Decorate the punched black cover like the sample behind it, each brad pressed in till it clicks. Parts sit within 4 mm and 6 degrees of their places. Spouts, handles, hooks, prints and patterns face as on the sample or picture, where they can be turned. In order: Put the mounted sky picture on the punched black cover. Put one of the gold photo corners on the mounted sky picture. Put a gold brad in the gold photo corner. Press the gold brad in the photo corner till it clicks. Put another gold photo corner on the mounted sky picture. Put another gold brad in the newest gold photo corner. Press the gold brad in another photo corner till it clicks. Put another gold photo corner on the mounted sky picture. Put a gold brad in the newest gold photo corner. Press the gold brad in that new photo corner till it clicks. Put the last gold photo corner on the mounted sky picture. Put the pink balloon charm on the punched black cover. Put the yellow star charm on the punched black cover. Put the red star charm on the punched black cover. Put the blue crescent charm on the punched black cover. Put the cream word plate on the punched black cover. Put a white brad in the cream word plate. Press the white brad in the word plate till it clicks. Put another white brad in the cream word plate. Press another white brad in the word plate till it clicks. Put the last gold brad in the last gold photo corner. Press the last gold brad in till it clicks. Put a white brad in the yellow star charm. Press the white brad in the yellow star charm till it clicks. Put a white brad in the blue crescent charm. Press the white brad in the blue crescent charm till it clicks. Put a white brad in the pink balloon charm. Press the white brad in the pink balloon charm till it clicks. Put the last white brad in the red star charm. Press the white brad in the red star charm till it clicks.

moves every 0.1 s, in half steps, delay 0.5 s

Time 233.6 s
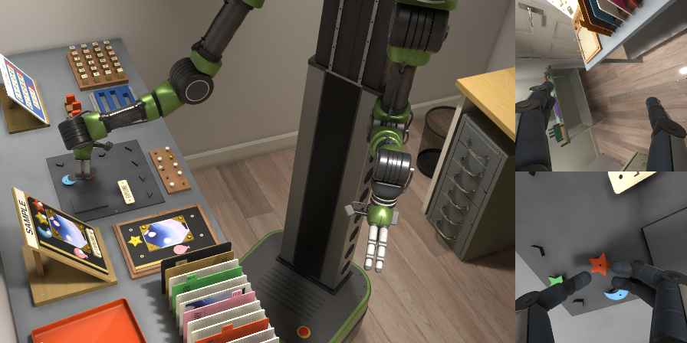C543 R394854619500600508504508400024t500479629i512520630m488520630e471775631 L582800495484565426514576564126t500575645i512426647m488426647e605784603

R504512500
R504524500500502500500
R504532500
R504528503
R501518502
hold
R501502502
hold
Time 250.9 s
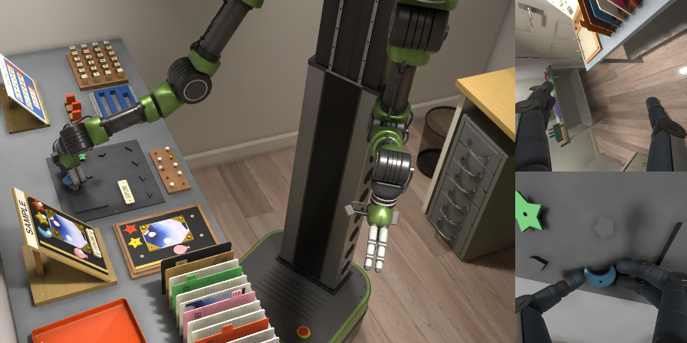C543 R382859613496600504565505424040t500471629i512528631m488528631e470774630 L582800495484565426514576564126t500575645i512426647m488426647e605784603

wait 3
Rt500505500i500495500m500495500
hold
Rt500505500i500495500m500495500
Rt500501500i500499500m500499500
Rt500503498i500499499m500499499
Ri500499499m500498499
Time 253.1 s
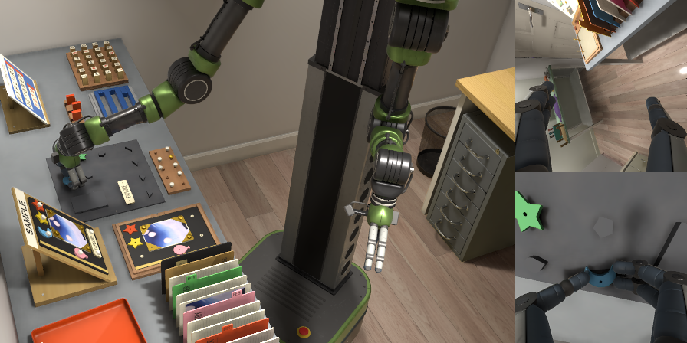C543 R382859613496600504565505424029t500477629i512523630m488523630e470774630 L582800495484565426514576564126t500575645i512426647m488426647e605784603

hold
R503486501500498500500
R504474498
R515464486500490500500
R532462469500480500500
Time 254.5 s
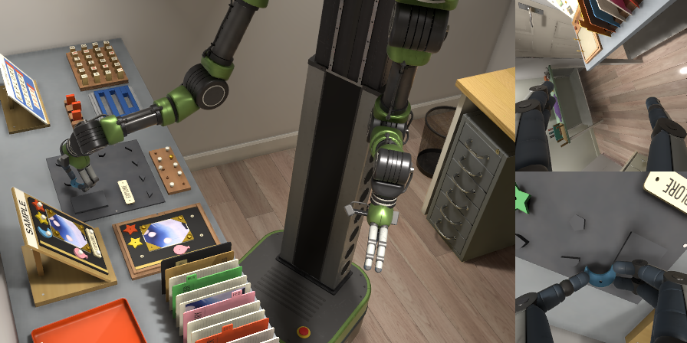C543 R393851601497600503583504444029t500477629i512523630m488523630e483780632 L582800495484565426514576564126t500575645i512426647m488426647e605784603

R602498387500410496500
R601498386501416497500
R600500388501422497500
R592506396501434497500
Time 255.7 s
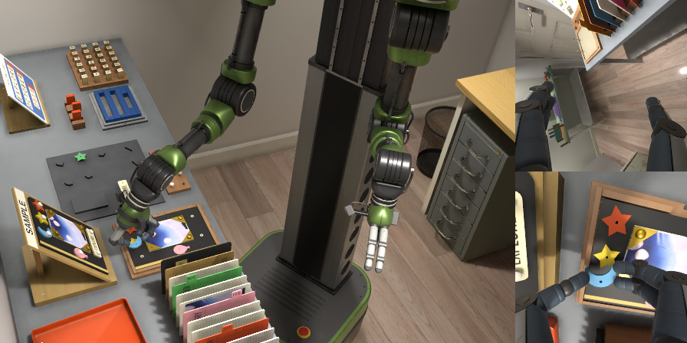C543 R439853549497600504575499566029t500477629i512523630m488523630e500784630 L582800495484565426514576564126t500575645i512426647m488426647e605784603

hold
hold
hold
hold
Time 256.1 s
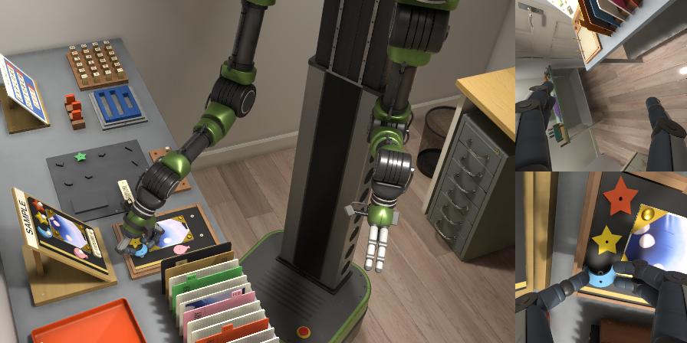C543 R442855545497600503573500568029t500477629i512523630m488523630e500783628 L582800495484565426514576564126t500575645i512426647m488426647e605784603

R499498503
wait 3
R500506504
R500512504502500499500
R500516504
R499514503
hold
hold
R501500502
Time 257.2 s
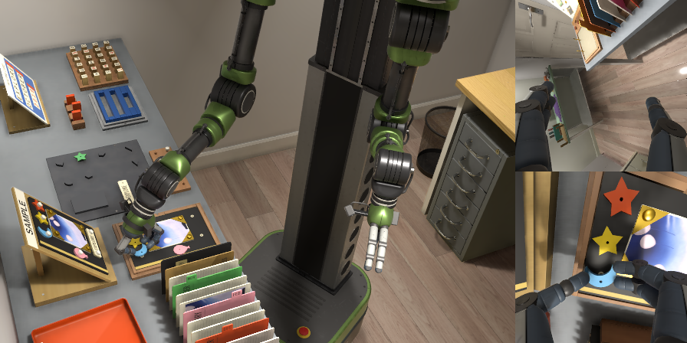C543 R442855545497600503573500568029t500477629i512523630m488523630e500783628 L582800495484565426514576564126t500575645i512426647m488426647e605784603

Rt500504498m500499501
hold
hold
hold
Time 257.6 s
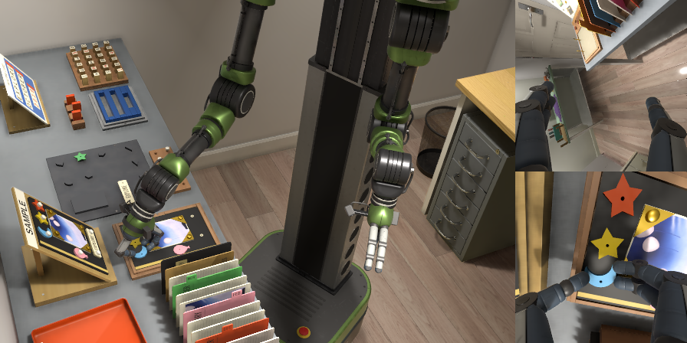C543 R441858546498600504573499568029t500477629i512523630m488523630e500783627 L582800495484565426514576564126t500575645i512426647m488426647e605784603

Rt500502500i500498500
Rt500500501i500499500m500500499
Rt500498500i500502500m500502500
Rt500497500i500503500m500503500
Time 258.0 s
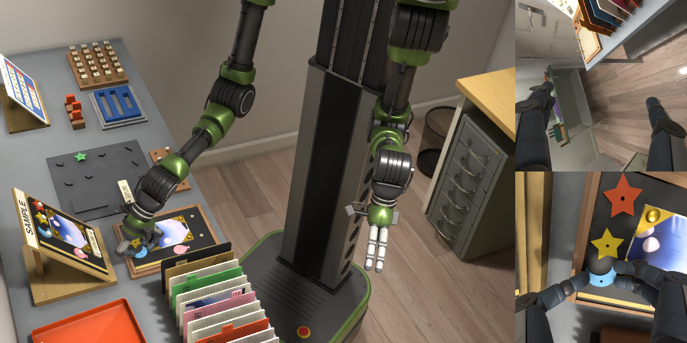C543 R441858546498600504573499568029t500477628i512524630m488524631e500783627 L582800495484565426514576564126t500575645i512426647m488426647e605784603

Rt500496500i500504500m500504500
hold
Rt500498500m500503500
Rm500501500
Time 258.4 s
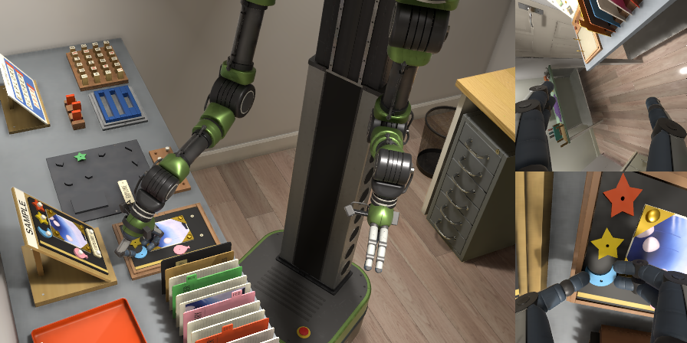C543 R441858546498600504573499568029t500477629i512523631m488523631e500783627 L582800495484565426514576564126t500575645i512426647m488426647e605784603

hold
hold
R501486502t500504501i500495500m500495500
R500472504500502500500
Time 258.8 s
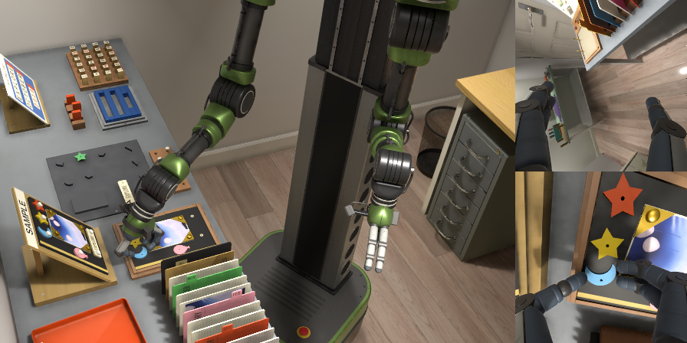C543 R441858546498600504573499568036t500473629i512527631m488527631e500783627 L582800495484565426514576564126t500575645i512426647m488426647e605784603

R495462522498504501500t500500501i500499500m500499500
R487460548498508501500t500506497i500496498m500495498
R480470587498516501500t500501500i500499500m500499500
R470482618496522502500t500505498i500496499m500496499
R466494642496526502500t500499501i500500501m500500501
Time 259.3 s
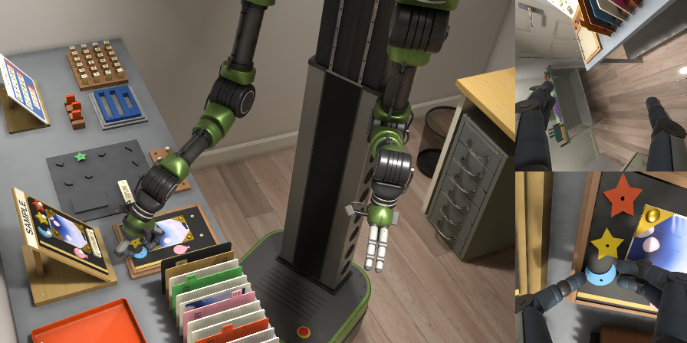C543 R441858546498600504573499568036t500473629i512527631m488527631e500783628 L582800495484565426514576564126t500575645i512426647m488426647e605784603

R462498653496530502500
R461500656496530502500
R462500653496530502500
R465502645497526504500
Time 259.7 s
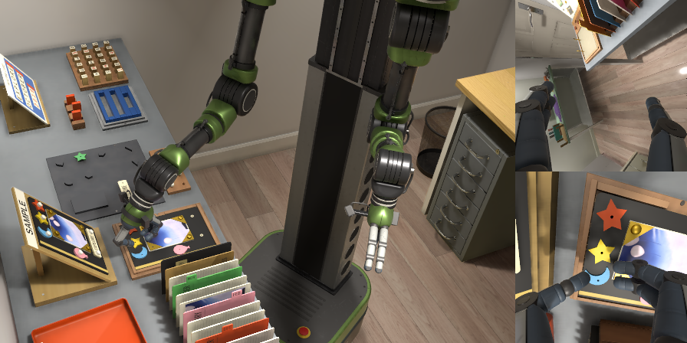C543 R440852552498600503576500565027t500478628i512522630m488522630e502785633 L582800495483565426514576564126t500575645i512426647m488426647e605784603

R469506630497522504500
R476512602499516503500
R483516572
R490512540
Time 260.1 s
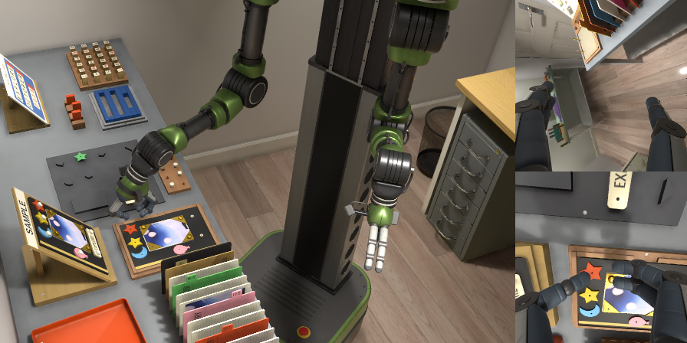C543 R434851575497600501585502552027t500478629i512522631m488522631e509787646 L582800495483565426514576564126t500575645i512426647m488426647e605784603

R498508519
R499502507
hold
hold
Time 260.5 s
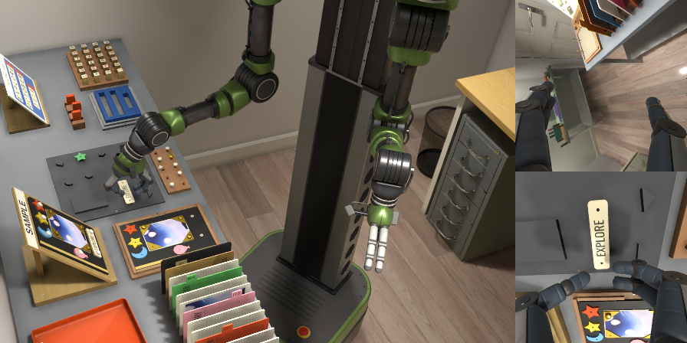C543 R428852597496600499591504541027t500477629i512522631m488522631e517786652 L582800495483565426514576564126t500575645i512426647m488426647e605784603

hold
hold
R501512502499500503500
R501524502497500504500
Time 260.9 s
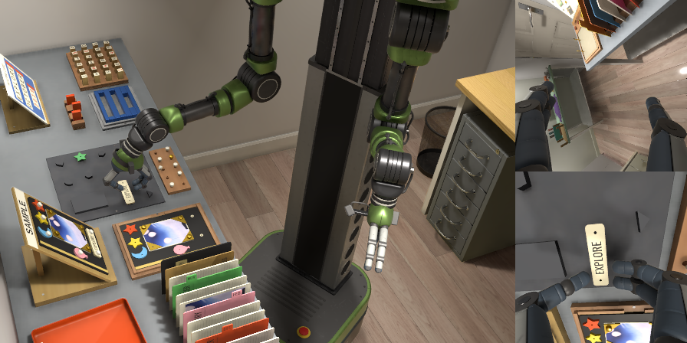C543 R427854602496600499592504539027t500477629i512522631m488522631e519786653 L582800495484565426514576564126t500575645i512426647m488426647e605784603

R503532501495500504500
R500530500
hold
R501510502
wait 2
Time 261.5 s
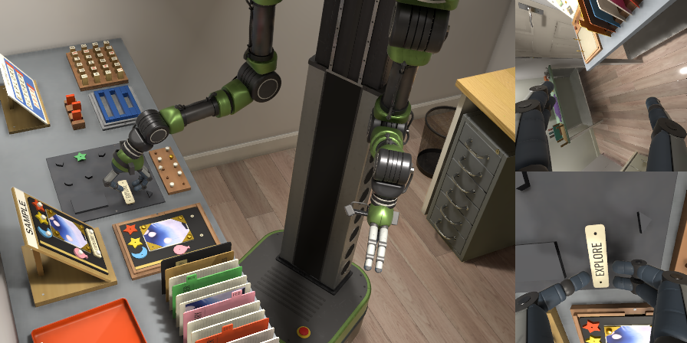C543 R427855602495600499592505539027t500477629i512522631m488522631e519786653 L582800495484565426514576564126t500575645i512426647m488426647e605784603

hold
hold
hold
Rt500504500i500495500m500495500
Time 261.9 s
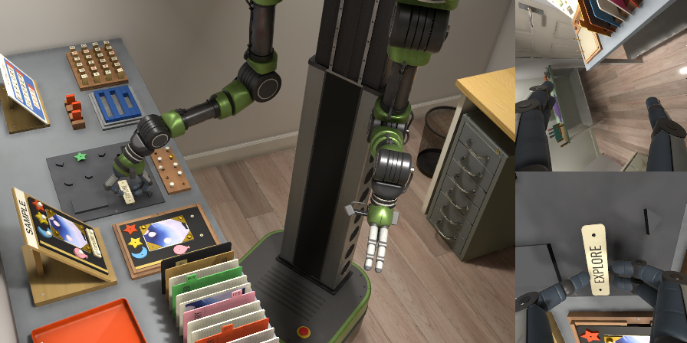C543 R427859601494600498592506539027t500477629i512522631m488522631e519786653 L582800495484565426514576564126t500575645i512426647m488426647e605784603

hold
Rt500505500i500495500m500495500
Rt500501500i500499500m500499500
Rt500502499i500498499m500498499
Rt500503499
Ri500498499m500497499
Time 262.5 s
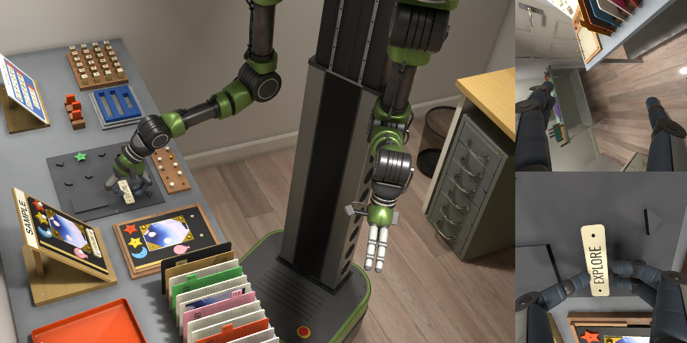C543 R427859602494600498592506539024t500479629i512520631m488520631e519786653 L582800495484565426514576564126t500575645i512426647m488426647e605784603

Ri500498499m500497499
Rt500502499
hold
Ri500498500
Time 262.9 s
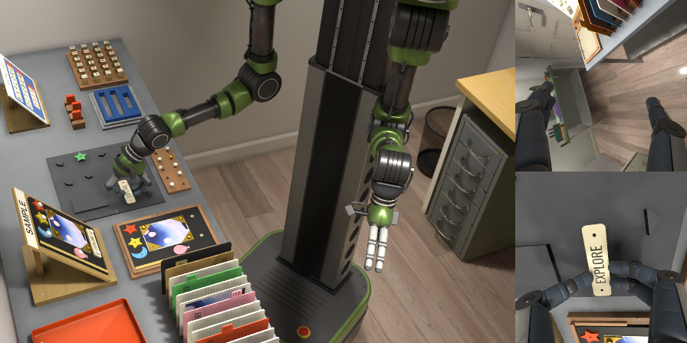C543 R427859602494600498592507539018t500482629i512517630m488517631e519786653 L582800495484565426514576564126t500575645i512426647m488426647e605784603

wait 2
R500496500t500503499
R500492500
R500488500
R501486502
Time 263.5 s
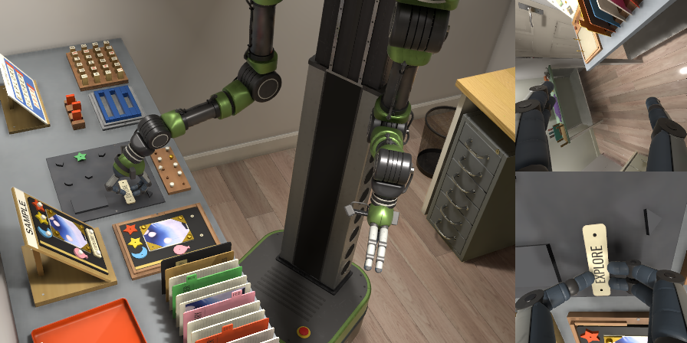C543 R427859602494600498592507539016t500483629i512516630m488516630e519786653 L582800495484565426514576564126t500575645i512426647m488426647e605784603

hold
hold
hold
hold
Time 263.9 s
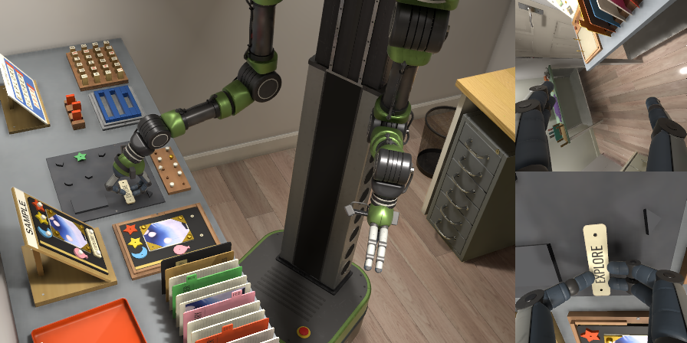C543 R427859601494600498592506539015t500483629i512516630m488516630e519786653 L582800495484565426514576564126t500575645i512426647m488426647e605784603

hold
R500502500
R500506500
R500508500
R503508501
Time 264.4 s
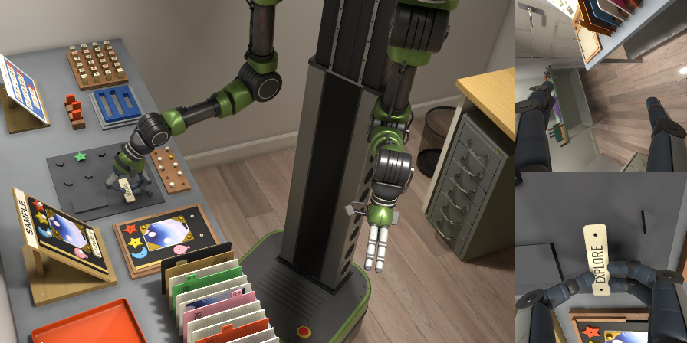C543 R427857602494600498592506539015t500483629i512516630m488516630e519786653 L582800495484565426514576564126t500575645i512426647m488426647e605784603

hold
hold
R501500502
hold
hold
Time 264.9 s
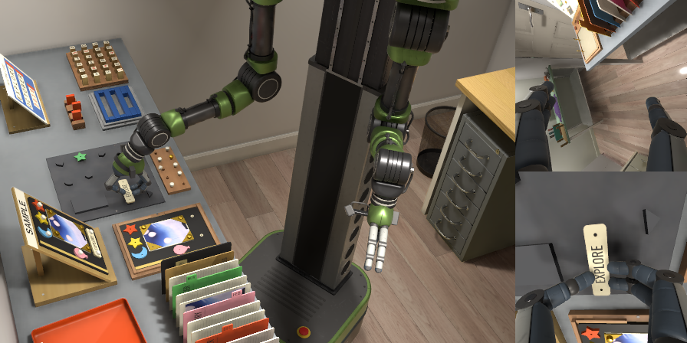C543 R427858601494600498592506539015t500483629i512516630m488516630e519786653 L582800495484565426514576564126t500575645i512426647m488426647e605784603

Rt500501499m500499500
Rt500499500i500499500m500499500
Rt500498500i500502500m500502500
Rt500497500i500504500m500504500
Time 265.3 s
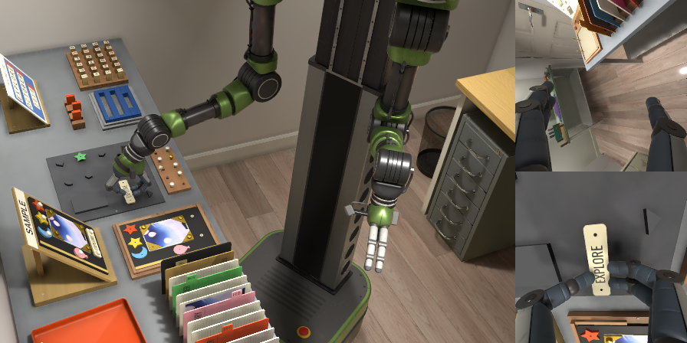C543 R427859602494600498592506539015t500483629i512516630m488516630e519786653 L582800495484565426514576564126t500575645i512426647m488426647e605784603

Rt500497500i500505500
Rt500497500m500503500
hold
Rt500499501
hold
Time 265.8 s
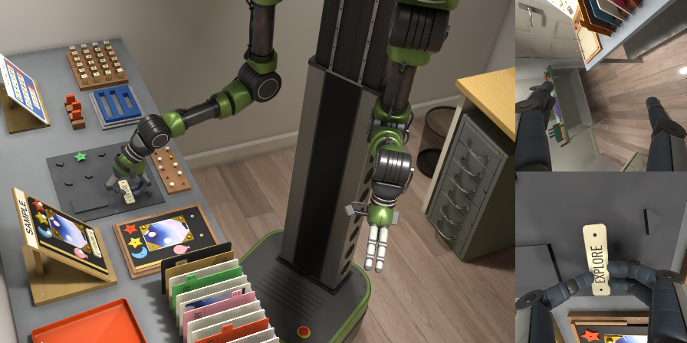C543 R427859602494600498592506539016t500483629i512516630m488516630e519786653 L582800495484565426514576564126t500575645i512426647m488426647e605784603

R503500501
R503502501
hold
hold
R501500502
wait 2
